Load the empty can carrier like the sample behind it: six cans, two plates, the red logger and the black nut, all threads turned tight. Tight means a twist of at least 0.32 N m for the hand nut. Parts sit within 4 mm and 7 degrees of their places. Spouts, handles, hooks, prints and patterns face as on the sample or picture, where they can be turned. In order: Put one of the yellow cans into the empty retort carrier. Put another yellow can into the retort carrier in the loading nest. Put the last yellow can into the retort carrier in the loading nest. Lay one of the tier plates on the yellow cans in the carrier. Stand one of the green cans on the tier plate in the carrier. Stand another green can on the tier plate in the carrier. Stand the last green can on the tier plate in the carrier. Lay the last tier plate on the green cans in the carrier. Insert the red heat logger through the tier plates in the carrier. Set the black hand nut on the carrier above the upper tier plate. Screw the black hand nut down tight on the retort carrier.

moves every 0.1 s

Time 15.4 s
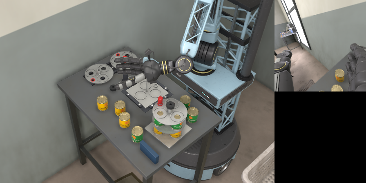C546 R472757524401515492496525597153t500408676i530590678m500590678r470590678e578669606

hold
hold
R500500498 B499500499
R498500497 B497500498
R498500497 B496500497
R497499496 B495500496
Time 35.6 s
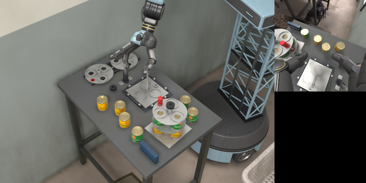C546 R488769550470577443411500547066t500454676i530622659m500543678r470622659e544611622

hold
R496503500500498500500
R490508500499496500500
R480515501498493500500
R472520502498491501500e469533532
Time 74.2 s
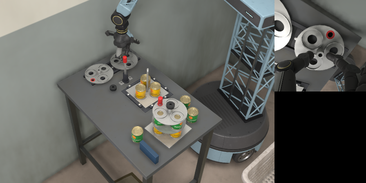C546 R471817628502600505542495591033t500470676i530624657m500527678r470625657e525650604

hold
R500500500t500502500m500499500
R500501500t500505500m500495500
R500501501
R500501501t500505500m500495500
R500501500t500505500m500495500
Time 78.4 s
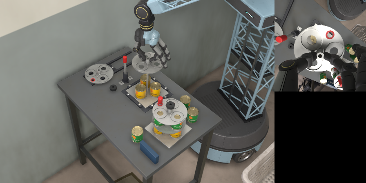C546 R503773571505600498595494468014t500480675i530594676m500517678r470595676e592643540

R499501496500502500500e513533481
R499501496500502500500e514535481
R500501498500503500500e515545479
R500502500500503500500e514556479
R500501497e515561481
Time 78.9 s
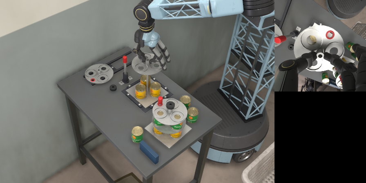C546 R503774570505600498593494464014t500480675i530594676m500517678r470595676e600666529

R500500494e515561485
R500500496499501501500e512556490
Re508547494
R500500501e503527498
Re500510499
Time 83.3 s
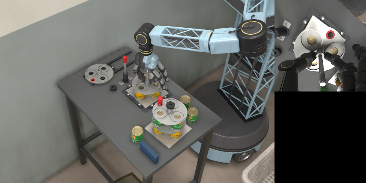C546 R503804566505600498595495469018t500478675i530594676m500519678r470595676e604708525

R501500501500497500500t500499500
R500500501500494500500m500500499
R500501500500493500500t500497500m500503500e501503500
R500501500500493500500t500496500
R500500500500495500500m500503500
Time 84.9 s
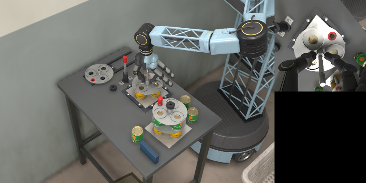C546 R503804566505600498598495480019t500478676i530624657m500520678r470624658e605709525

Rt500508496i500493506m500482493r500496503
Rt500513495m500477491r500492506
Ri500492506m500479491r500493506
R500500500500503500500i500492506r500495504
R500499500500505500500i500492506r500497502
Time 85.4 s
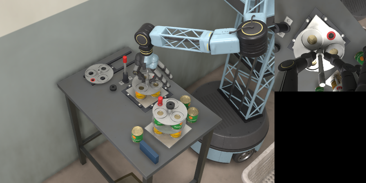C546 R503804565505600498597495477015t500478675i530614665m500517678r470612668e605709525

R500499501500506500500i500492505r500497502e500500500
R500500501500506500500i500492505r500497502
R500500500500504500500i500492505r500497502
Ri500492505
Ri500492504
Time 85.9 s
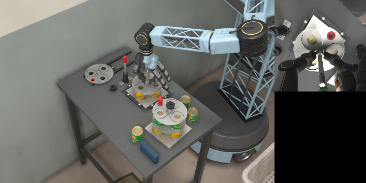C546 R503804566505600498595495470015t500478675i530602673m500517678r470607671e605709525

hold
hold
R500500501500503500500i500496502m500480492
R500499500500505500500e497492500
R500499500500504499500
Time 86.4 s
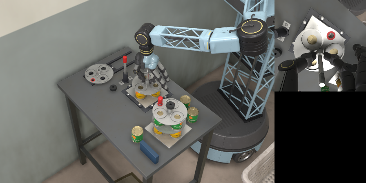C546 R503804565505600498594495466015t500478675i530595676m500517678r470607671e604707525

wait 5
R500499501
hold
hold
hold
Rt500507498m500490496
R500498500t500501500m500499500
Rt500499500m500501500
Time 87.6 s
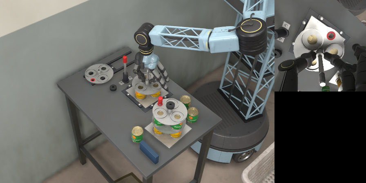C546 R503804566505600498594494466018t500478676i530595677m500518678r470607671e603706525

R500497500
R500494501500497500500t500499499m500500499
R500489501500494500500t500499499m500500499
R500478500500493500500t500495500i500502499m500505500r500501499e504490498
R500468499500493500500t500491500i500516491m500510500r500509493e504486498
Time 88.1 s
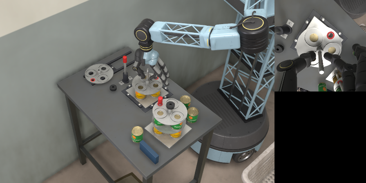C546 R503796566505600498596495473023t500475675i530595676m500521678r470607671e604703524

R500462496501493500500t500488500i500519489m500512500r500513490e505481498
R500461491501493500500t500487500i500519488m500513500r500512491e509480497
R501467483503491500500t500487500i500516489m500512500r500510492e511484497
R502476476504487499500t500487500i500512491m500512500r500507494e516492496
R502484470505478500500t500491500i500508493m500509500e519498496
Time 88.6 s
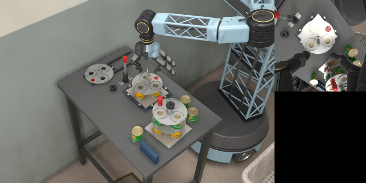C546 R504779558505600503600495493059t500457676i530622659m500539678r470623659e609695523

R503490469505470501500t500496500e521503496
R505493469505466501500i500503497e524506496
R506493470506465502500e528507496
R507492473505466503500i500505496e530504496
R509493476504466503500i500505496e531504498
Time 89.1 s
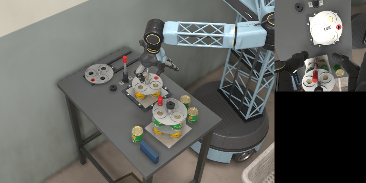C546 R507776542496599514585496553065t500455675i530623659m500543678r470624657e623697521

R510493479504466504500e533504498
R510492481504466505500i500501499e534503499
R512496484503466505500i500501499e534505500
R512494485502466505500e536501500
R514494489502466506500e535501502
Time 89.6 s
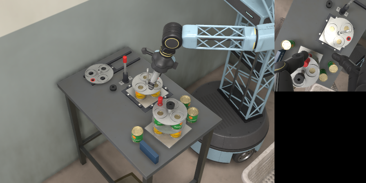C546 R512772533478597511536498593065t500455675i530623658m500543678r470624657e641699521

R515494491501467506500e534501503
R515496493501467506500e532499504
R515501497500467505500e529501503
R515503499499468505500e524502504
R516508501499469505500e521507504
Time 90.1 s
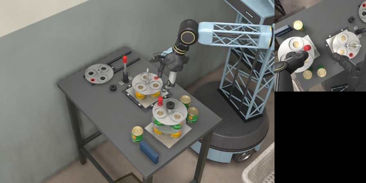C546 R520772530467594493476498597065t500455675i530623658m500543678r470624657e657700522

R516510502498469505500e516509504
R517515504498470504500e511513503
R517516505497470504500e506517503
R517519508497470504500e502521502
R518520510496469503500e495523501
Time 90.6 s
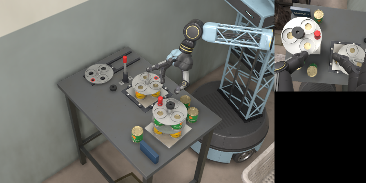C546 R530780532469590470428498569065t500455675i530623658m500543678r470624657e663707524

R520522512495467502500e487529501
R521522514495466502500e480525500
R520522516495469501500e473508496
R520522516496471500500e471506496
R519522516496472499500e466504496
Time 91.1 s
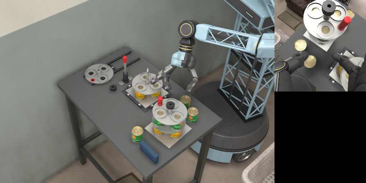C546 R541792539489586451402498518065t500455675i530623658m500543678r470624657e654717524

R520525518496472498500e458493494
R519525517496474498500e455485494
R516525514496478498500e457482495
R511522510498485498500e464486498
R505516505499492498500e478490498
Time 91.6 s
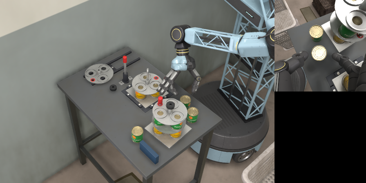C546 R549804546510583445402499480065t500455675i530623658m500543678r470624657e634712522

R503510503e489494499
hold
R500500500
hold
hold
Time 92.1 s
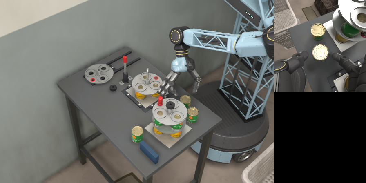C546 R550806546511583445402500479065t500455675i530623658m500543678r470624657e631710521

R500506498t500499500e495491499
R501512495e489483499
R501518493
R502521492501499499500
R502517495
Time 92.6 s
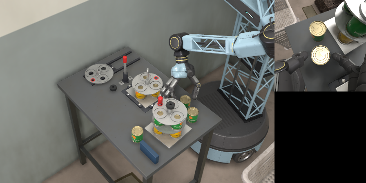C546 R550814543513583445402501478065t500454675i530623658m500543678r470624657e628708521

R501510498
R500504500
hold
hold
R499500500t500501500m500498500
R499501500t500505500m500495500
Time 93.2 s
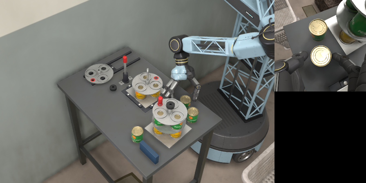C546 R550816542513583446402501478065t500454675i530623658m500543678r470624657e628709521

hold
R500501500m500495500
R500501500t500505500m500495500
Rm500495500
R500501501t500504500m500495500
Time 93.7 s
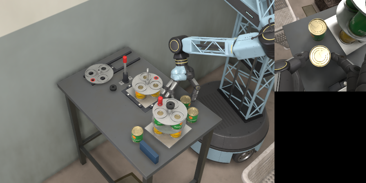C546 R550817542513583446402501478053t500460676i530623658m500536678r470624657e628709521

Rt500502500m500496499
Rt500507499i500499501m500488497r500495504
R500500500t500513497i500495504m500480494r500493506
Rt500515497i500491507m500478494r500492506
Rt500515497i500491507m500477494r500492506
R500497500i500492506r500492506
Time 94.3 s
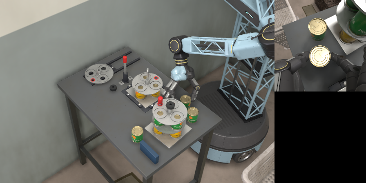C546 R550817542513583446402501478049t500462676i530616665m500534678r470616664e627709521

R500493500i500492505r500492505e504497499
R500485500i500492505r500492505e504493499
R500474500i500492505r500492505e506486498
R497463500500502500500i500492505r500492505e505477498
R493457498500505500500i500493504r500492505e505469498
